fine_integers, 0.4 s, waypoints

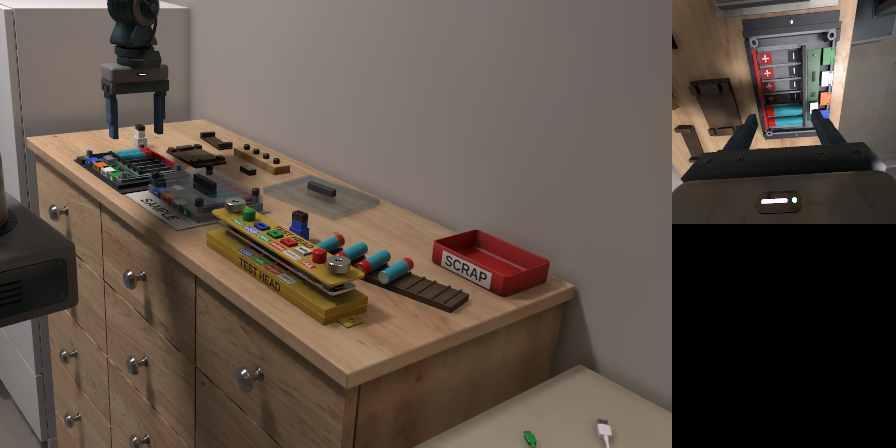R 483 306 973, 0 0 -100, -100 6 0, 78. Base. Camera -175 -922 1336, 65 67 -36, 73 -67 7
48345,30615,97311,-21537,22844,49,7779,0,0,0

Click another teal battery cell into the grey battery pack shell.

49375,16582,98461,-22141,22227,42,7851,-1,0,-2
